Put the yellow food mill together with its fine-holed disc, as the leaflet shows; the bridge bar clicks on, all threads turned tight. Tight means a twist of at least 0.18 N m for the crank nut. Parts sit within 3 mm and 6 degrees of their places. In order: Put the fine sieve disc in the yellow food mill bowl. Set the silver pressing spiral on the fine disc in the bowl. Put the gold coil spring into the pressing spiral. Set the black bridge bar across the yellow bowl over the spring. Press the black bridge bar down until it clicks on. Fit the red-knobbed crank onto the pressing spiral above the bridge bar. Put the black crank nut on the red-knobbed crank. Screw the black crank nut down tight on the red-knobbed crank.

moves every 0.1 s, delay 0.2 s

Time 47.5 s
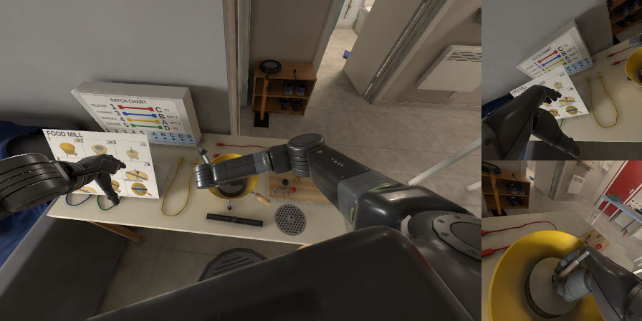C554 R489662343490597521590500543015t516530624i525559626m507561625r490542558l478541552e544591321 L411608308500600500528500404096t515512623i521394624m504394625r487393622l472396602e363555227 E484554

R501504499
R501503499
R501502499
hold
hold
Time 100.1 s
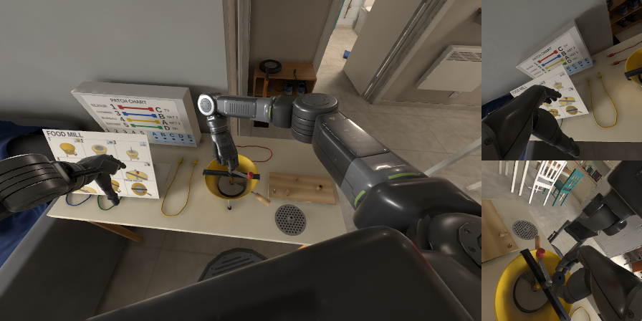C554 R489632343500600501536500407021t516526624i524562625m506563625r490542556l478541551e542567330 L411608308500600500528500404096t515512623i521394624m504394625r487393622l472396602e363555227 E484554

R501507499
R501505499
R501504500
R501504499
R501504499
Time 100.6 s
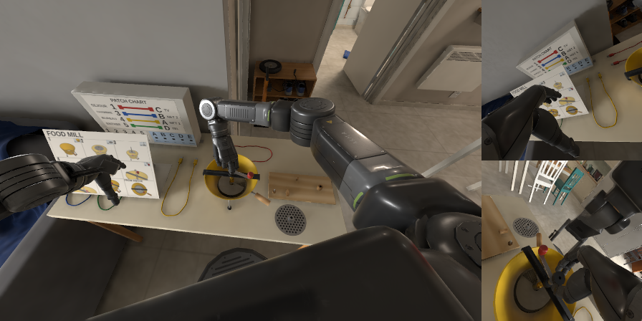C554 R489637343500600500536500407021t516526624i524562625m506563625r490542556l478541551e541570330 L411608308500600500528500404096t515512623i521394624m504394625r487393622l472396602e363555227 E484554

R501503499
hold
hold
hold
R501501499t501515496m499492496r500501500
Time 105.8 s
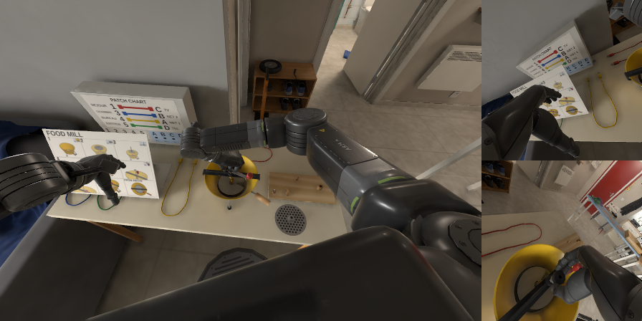C554 R488639343500600500595500532025t517525624i525565626m506566625r490543556l478541551e539575327 L411608308500600500528500404096t515512623i521394624m504394625r487393622l472396602e363555227 E484554

R502495500497455504500t499494500i499510499r500498506l500498505e527475509
R502498501495445504500i499507500m500506500r500499504l500499504e535479507
R502499500495442504500t499499500r500499503l500501504
R501499501495442503500r500498504l501500504
R501499500495442502500l501499504
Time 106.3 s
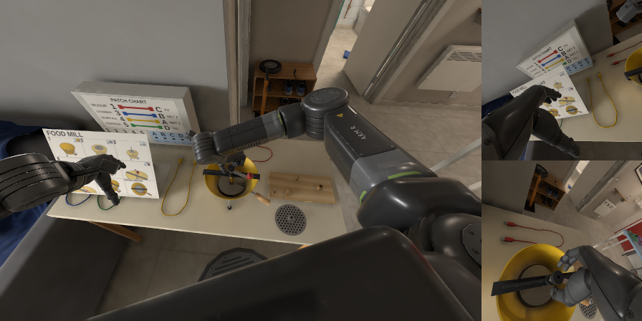C554 R488637343497600494557506582042t516519624i524575625m506575625r490541561l478540555e548565331 L411608308500600500528500404096t515512623i521394624m504394625r487393622l472396602e363555227 E484554

R500499500495442501500
R500499500496442500500r500500502e534481497
R499499500496442500500
R500499500497442499500r500501501
R500499499498445500500r500501501e512481498
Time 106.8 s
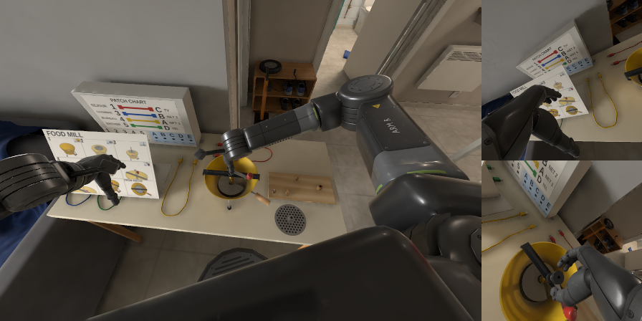C554 R488637343506599487467515593042t515518624i524575626m506575625r490539565l479539559e566558331 L411608308500600500528500404096t515512623i521394624m504394625r487393622l472396602e363555227 E484554

R500498500499450500500
R500498500499454500500
R500498500499457500500
R500499499500460501500
R500499499500461502500e503512499
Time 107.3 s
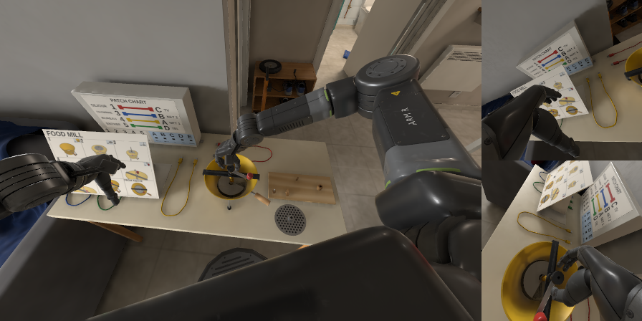C554 R488637342517598494409518537042t515518624i524575626m506575625r490540566l479539559e571548331 L411608308500600500528500404096t515512623i521394624m504394625r487393622l472396602e363555227 E484554

R500499498500459502500e507533497
R502499498500456502500e507545495
R503500498499453502500e497545496
R503499499499448502500
R502499499498444503500
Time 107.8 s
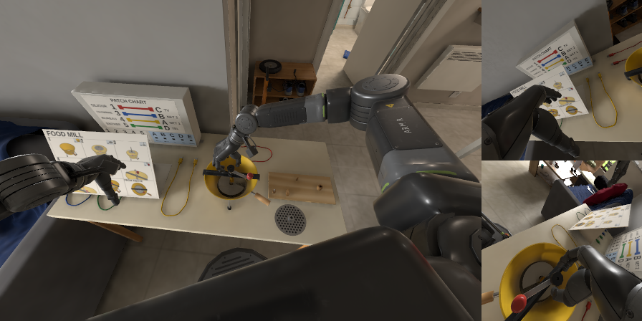C554 R488637342516599505405516472042t515518624i524575626m506575625r490540566l479539559e572557330 L411608308500600500528500404096t515512623i521394624m504394625r487393622l472396602e363555227 E484554

R501499499497441503500
R501499499496442503500e458506505
R501499500495441502500
R502499501495441501500e450499502
R501499500494441500500e447494500
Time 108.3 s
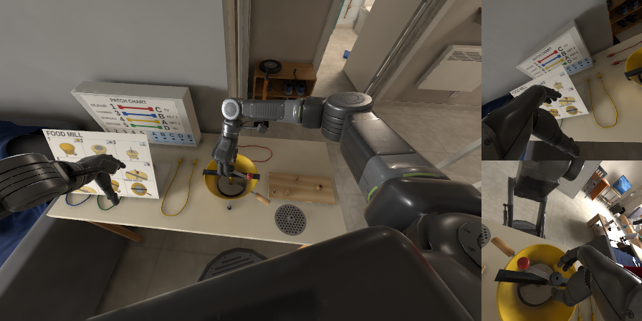C554 R488637342504600509463510408042t515518624i524575626m506575625r490540566l479539559e561567331 L411608308500600500528500404096t515512623i521394624m504394625r487393622l472396602e363555227 E484554

R501499501495446499500
R501499501496456498500
R502499501498470498500
R502499500499484499500
hold
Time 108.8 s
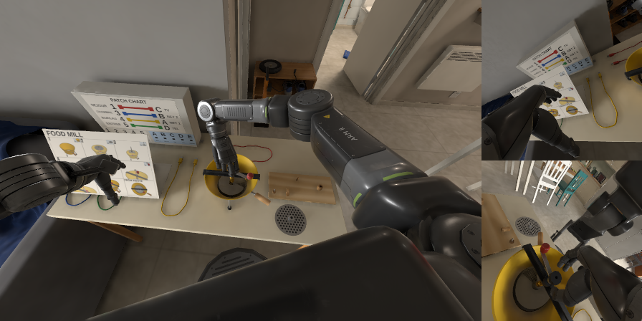C554 R488637342499600500545501411042t515518624i524575626m506575625r490540566l479539559e540565330 L411608308500600500528500404096t515512623i521394624m504394625r487393622l472396602e363555227 E484554

hold
hold
R501501500t500502500i500497500m500498500
R501502500t500504500i500494500m500495500
R501503499t500504500
R501503499t500504500i500494500m500495500
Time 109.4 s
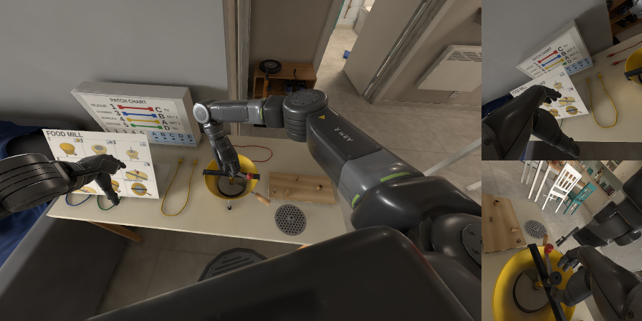C554 R488637342500600500552500415042t515518624i524575626m506575625r490540566l479539559e536565330 L411608308500600500528500404096t515512623i521394624m504394625r487393622l472396602e363555227 E484554

Rt500503500i500494500m500495500
Rt500503500i500494500m500495500
Rt500503500i500494500m500495500
Rt500504500i500494500m500495500
Rt500499500i500499499m500495500
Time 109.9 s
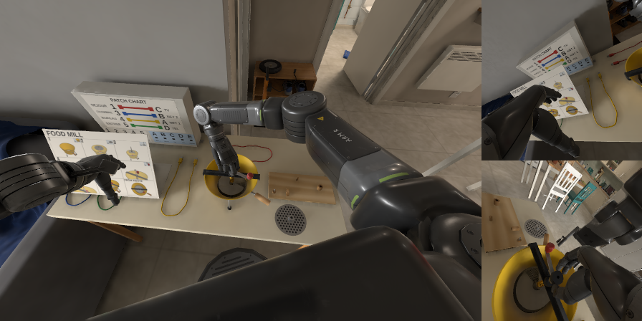C554 R488639342500600500552500415027t515524624i524565626m506567625r490540566l479539559e536566330 L411608308500600500528500404096t515512623i521394624m504394625r487393622l472396602e363555227 E484554

Ri499500499m500495500
Rm500495500
R502500500t500506499i499496499m500499499
R502502500t501513498i499493499m500497498r500500498l500501498
R501504500501502500500t501514498m500497498r500500497l501500497e498499500
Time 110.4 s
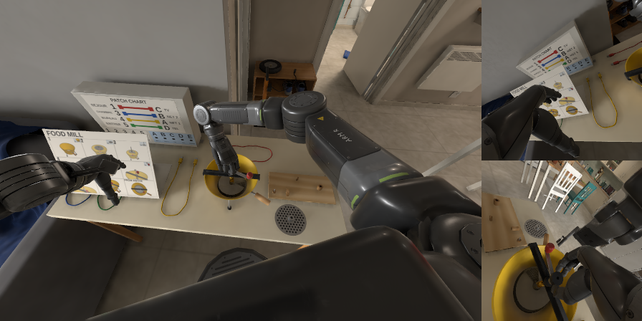C554 R488639342500600500552500415024t515523624i524564625m506561626r490540566l479539559e536566330 L411608308500600500528500404096t515512623i521394624m504394625r487393622l472396602e363555227 E484554

R501504499500511500500t501514497i499493498m500495498
R501504499500522500500t502515496i499491497m500493497r500500497l501501498
R502505500500538500500t502516496i499490497m500492497r500500497l501500498
R502505500500550500500t503518495i498489497l500500498e537507502
R503505500500557500500t503519495m499491497r500500497l500500498e547506502
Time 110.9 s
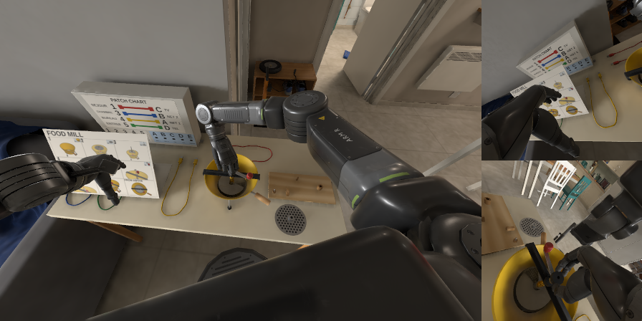C554 R488639343500600500541500409020t514526624i524563625m506561625r490540563l479539556e538566330 L411608309500600500528500404096t515512623i521394624m504394625r487393622l472396602e363555228 E484554

R503504500500559500500m499492497l500500498e553505500
R502505499500559500500r500501497l500501498e556505496
R502505499500559500500e556502493
R503505499500559500500e556498490
R503505499500558501500t504519494r500501498l500501499e549494490
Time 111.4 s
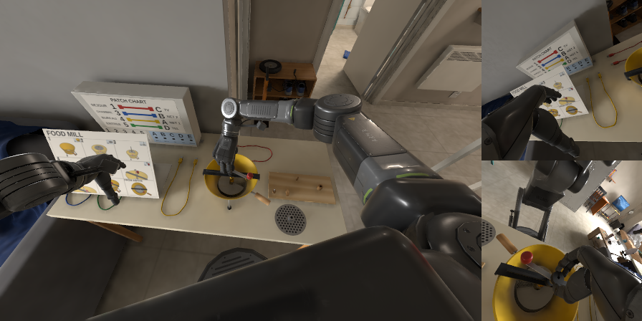C554 R488639343501600501457501410020t514526624i524562625m505560625r490540559l479540553e558568331 L411608308500600500528500404096t515512623i521394624m504394625r487393622l472396602e363555227 E484554

R503505498500551501500e538488492
R503505498500545501500e525481496
R503505498500540500500t504519495i498489496r499501499l500501499e515477499
R503505497499536500500e509480500
R503505497499533500500e508493498
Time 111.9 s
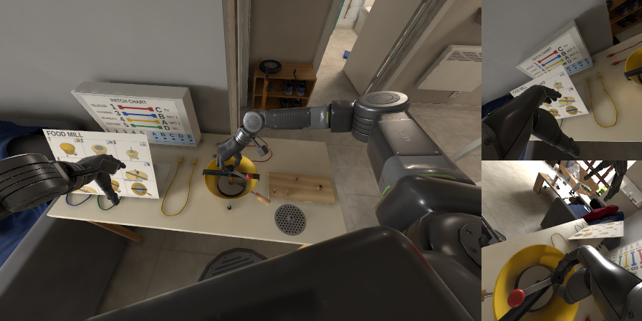C554 R488640343501600501403501474020t514526624i523562626m505560624r490541556l478541552e578563328 L411608308500600500528500404096t515512623i521394624m504394625r487393622l472396602e363555227 E484554

R502505496499531500500e510508495
R502505496499531500500e510519493
R502505496500535500500
R502505496500541500500
R502505496500547500500
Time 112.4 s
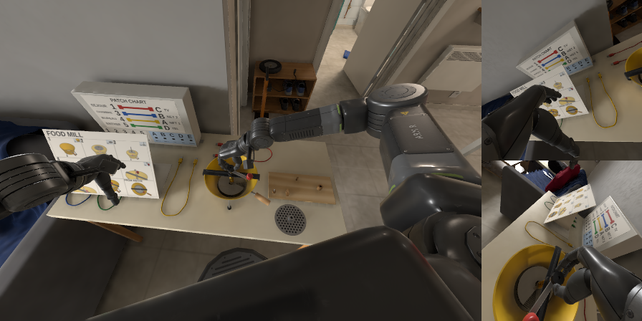C554 R488639343501600500404500527020t514526624i523562625m505560624r490542556l478542551e582560326 L411608308500600500528500404096t515512623i521394624m504394625r487393622l472396602e363555227 E484554

R501505497500553500500e484538495
R501505497500557500500e471535499
R501505497500559500500e461532501
R500505497500560500500e453532501
R500505497500559500500e449530499
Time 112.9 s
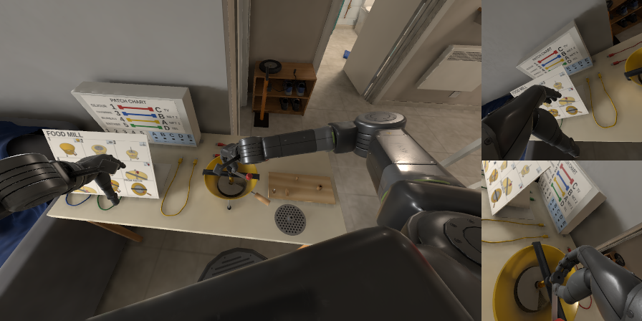C554 R488640344500600500449500586020t514526624i523562625m505560624r490542556l478542551e579575324 L411608308500600500528500404096t515512623i521394624m504394625r487393622l472396602e362555227 E484554

R500505497500559499500e447530495
R500504497500559499500e447527492
R499505497499558499500t505519495m500494498r500501500e449505501
R499505497499556500500e452477512
R499504498500551499500e458465515
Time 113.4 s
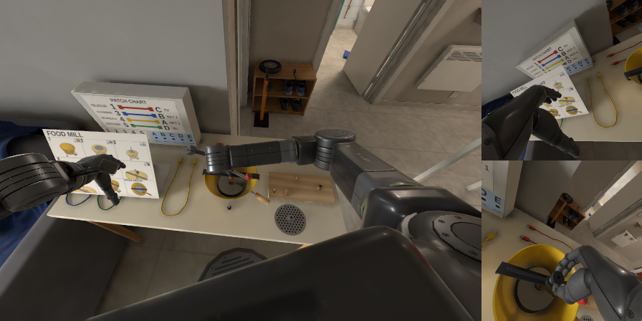C554 R488640344500600501541500591020t514526624i523562625m505560624r490542556l478542551e557588323 L411608309500600500528500404096t515512623i521394624m504394625r487393622l472396602e363555228 E484554

R500504499500543499500e467471510
R500504499500532499500i499487496e477483504
R500504499499518500500e488492501
hold
R500504499499502501500
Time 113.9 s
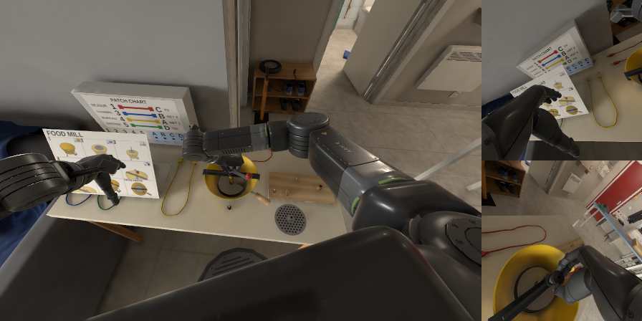C554 R489640343501600501593499538020t515527624i523563625m505560625r490543556l478542551e540577328 L411608309500600500528500404096t515512623i521394624m504394625r487393622l472396602e363555228 E484554

hold
hold
R500502500500500500500t504516496
R500501500t502507499i499495499m500497499
R500498500t500499500i500501500m500501500
R500495499500498500500i500501500e499491503
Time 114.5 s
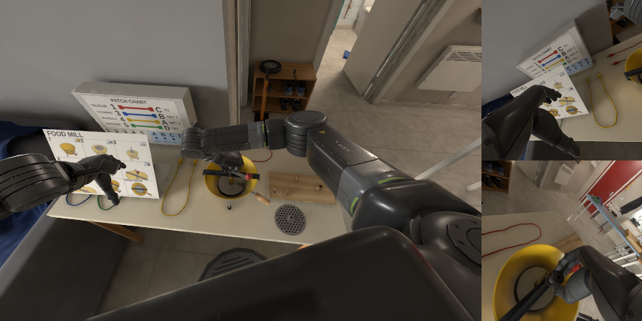C554 R488640343500600501595500531020t515527624i524563625m505561625r490543556l478542551e539577328 L411608309500600500528500404096t515512623i521394624m504394625r487393622l472396602e363555228 E484554

R500493500499489501500t500499500i500502500m500502500e503481507
R501492500499478502500t500498500i500502500m500502500e510473510
R502494500497462504500t500496500i500503500m500503500e521474510
R502496499496450505500t500491500i500510499m500513499r500498504l501498503e531478508
R502498500495444504500t500494500r500499504l500499503e537479506
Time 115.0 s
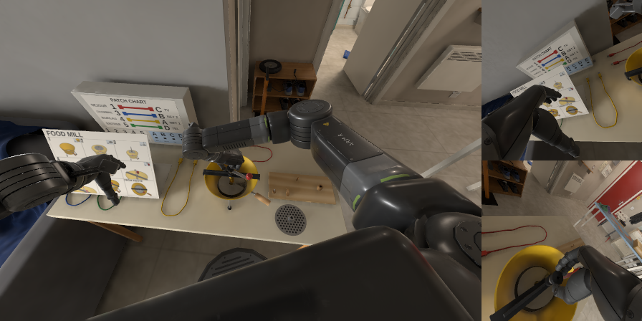C554 R488638343499600499588501548026t515525624i525566626m505564625r490543556l478542551e541571329 L411608308500600500528500404096t515512623i521394624m504394625r487393622l472396602e363554227 E484554

R501499500495442504500i499506500m501510500r500498507l500499504
R501499501495442502500m501502500l500499502
R500499500495442501500m501499501r500500504l501497504
R500499500496442500500r500500502l501498503
R500499500496443500500r500500502l501499503e534484496
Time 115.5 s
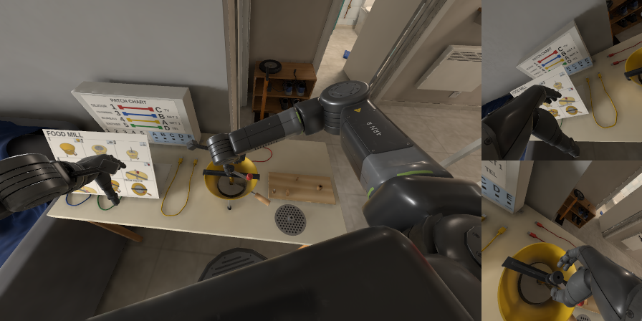C554 R488637343499599489515511598043t514518624i524575625m506576625r490540563l478540555e557561332 L411608308500600500528500404096t515512623i521394624m504394625r487393622l472396602e363555227 E484554

R500499500496442500500
R500499500497443500500r500500502e516477498
R500499499498447500500r500500501l500501501
R500499499499451500500
R500498500500455500500
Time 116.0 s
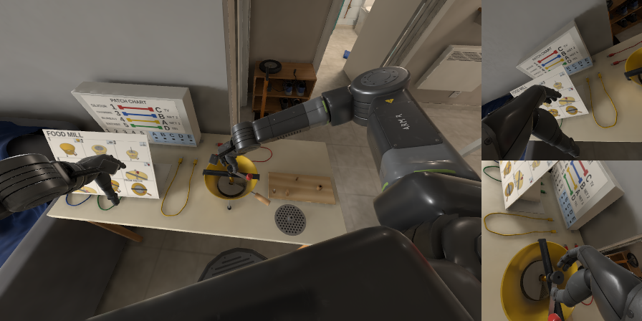C554 R488638342511599488437517576042t515518624i524575626m507575626r490541565l479538559e571554331 L411608308500600500528500404096t515512623i521394624m504394625r487393622l472396602e363555227 E484554

R500499500500459501500
R500499499500461501500
R500499499500460501500e503519499
R501499498500457501500e508539496
R502499498499455502500e504548495
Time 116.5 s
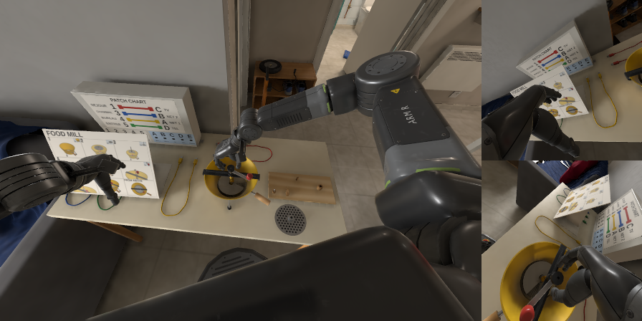C554 R488637343517598499402517508042t515518624i524575626m507575626r490541566l479539559e571547331 L411608308500600500528500404096t515512623i521394624m504394625r487393622l472396602e363554227 E484554

R503499498499451502500
R503499499498446503500
R502499499498442503500
R501500499496441503500
R501499499496441503500
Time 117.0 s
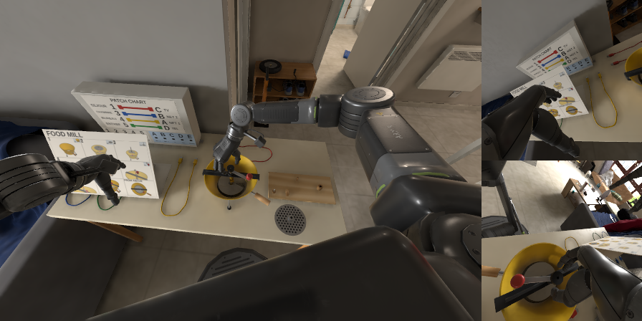C554 R488637343511599509424514436042t515518624i524575626m507575626r490541566l479539559e569563330 L411608308500600500528500404096t515512623i521394624m504394625r487393622l472396602e363555227 E484554

R502499500495441502500e452502503
R502499500495442501500e448494503
R501499501494442499500
R501499501495449498500
R501499501497461498500
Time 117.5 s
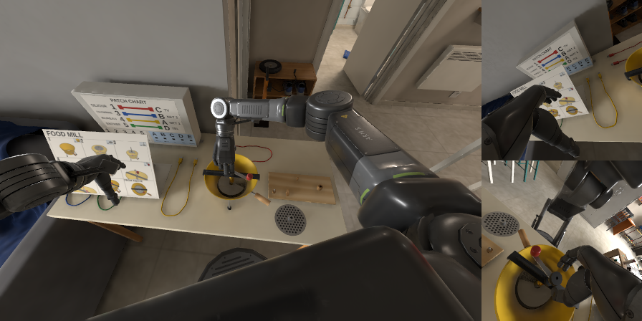C554 R488637342499600505508505400042t515518624i524575626m507575626r490541566l479539559e550566331 L411608308500600500528500404096t515512623i521394624m504394625r487393622l472396602e363554227 E484554

R502499501499477498500e479495498
R502499500500489499500
hold
hold
hold
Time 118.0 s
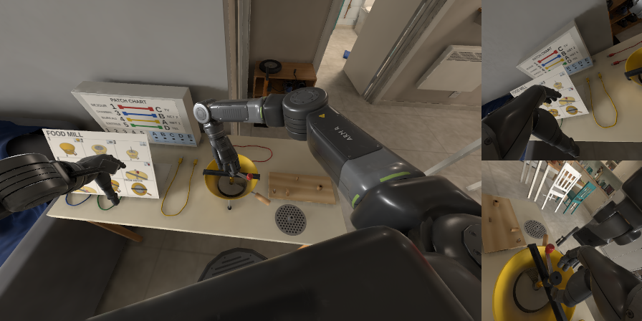C554 R488637342500600500552500415042t515518624i524575626m507575626r490541566l479539559e536564330 L411608308500600500528500404096t515512623i521394624m504394625r487393622l472396602e363555227 E484554

R501501500t500504501i500495500m500495500
R501503500
R501504499t500505500i500494500m500494500
R501503499t500506500i500494500m500494500
Rt500506500i500494500m500494500
Ri500494500m500494500
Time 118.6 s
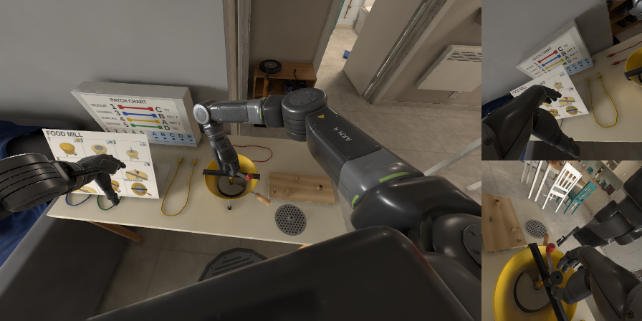C554 R488638343500600500552500415034t515521625i524570626m506570626r490541566l479539559e536565330 L411608308500600500528500404096t515512623i521394624m504394625r487393622l472396602e363555227 E484554

Rt500505500i500494500m500494500
Rt500501500i500499500m500494500
Rt500503499i500497499m500499499
Rt501511497i499494498m500497498r500500499l500500499
Rt502519495i499491498m499494497r500500497l500500497
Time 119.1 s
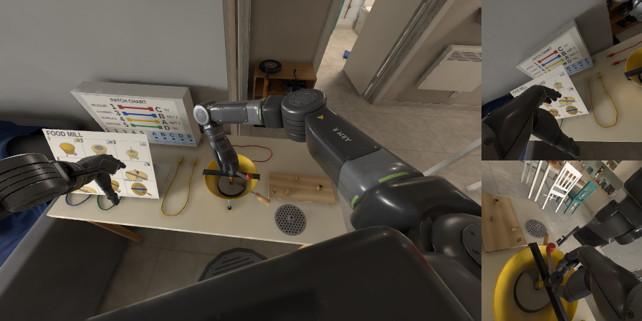C554 R488639343500600500552500415023t515525625i524565626m507562626r490541566l479539559e536565330 L411608308500600500528500404096t515512623i521394624m504394625r487393622l472396602e363555227 E484554

R501500500t502517495l501500497
R501502499i498490497r500500497
R501504499500502500500r500500497l501501498
R501504499500510500500t502517495i498489496m500493497l501501498
R502504500500522500500t502519495i498489497m500493497r500500497l500500498
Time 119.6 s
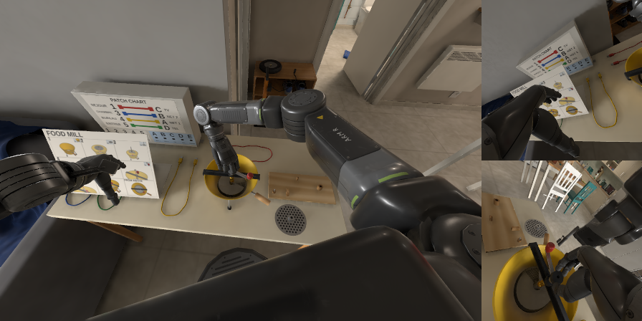C554 R488639343500600500552500415020t515528624i525565626m506562625r490540563l479539556e535565330 L411608308500600500528500404096t515512623i521394624m504394625r487393622l472396602e363555227 E484554

R502505500500538500500t503521494i498488497m500492497r500500497l500500498
R502505500501550500500l500500498e537507503
R502505499501557500500i498488496r500501497l500501498e548506502
R502505499500559501500t505521494l500501498e554504500
R503505499500559501500e558505496
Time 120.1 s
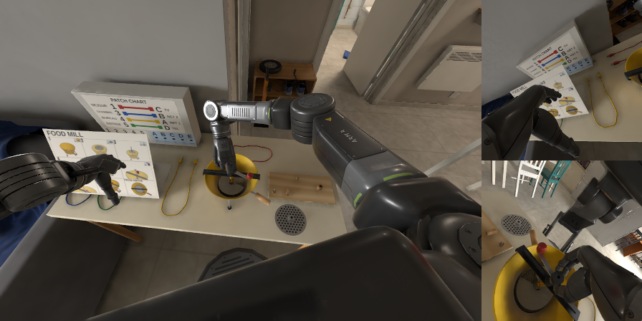C554 R488639343501600500512500401019t513528624i524563626m506561625r490540559l479540553e543568331 L411608309500600500528500404096t515512623i521394624m504394625r487393622l472396602e363555228 E484554

R503505499500560501500e558502493
R503505499500559500500t506521494r500501499l500501499e554499491
R502505498499558501500e548494490
R502505498499551501500e538488492
R502505498500543501500e524483496
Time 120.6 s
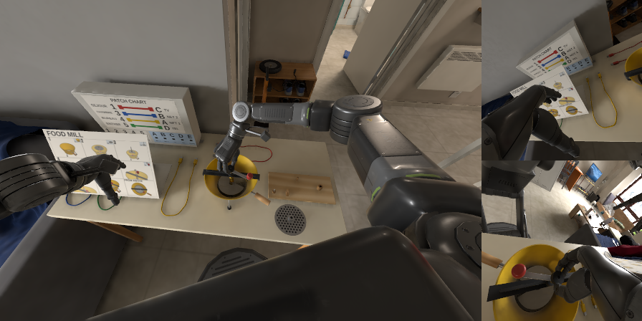C554 R488640343501600501426502432019t512528624i524563625m506561625r490541557l478541551e568568329 L411608308500600500528500404096t515512623i521394624m504394625r487393622l472396602e363555227 E484554

R502505498500538500500e515477499
R502505497500535500500e509479500
R503505497499533500500e508492498
R502505497499531500500t507521494r499501499e508506496
R502506496499531500500
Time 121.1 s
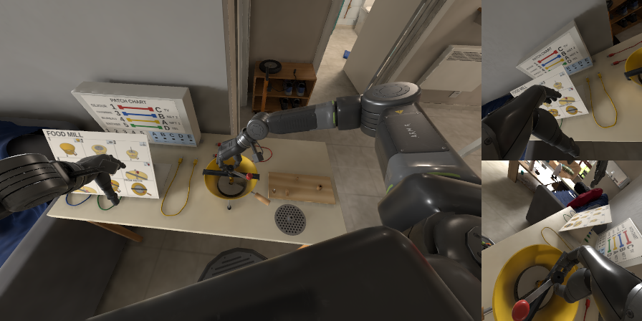C554 R488640344501600501400501497019t513528624i524563625m506561625r490542556l478542551e579559328 L411608308500600500528500404096t515512623i521394624m504394625r487393622l472396602e363555227 E484554

R502506496500535500500
R502506496500541500500
R501505497500546500500
R501505497500552500500
R501505497500557500500e472535499
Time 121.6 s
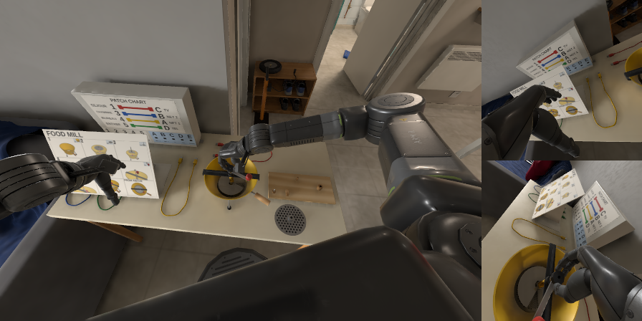C554 R488640343501600501413500549019t513528624i524563625m506561625r490543556l478542551e583565325 L411608308500600500528500404096t515512623i521394624m504394625r487393622l472396602e363555227 E484554

R500505497500559500500t508522494m500493497e462533501
R500505497500559500500e454531501
R500505497500559500500e449532498
R500505497500560500500e447530495
R499505498500559499500e446528492
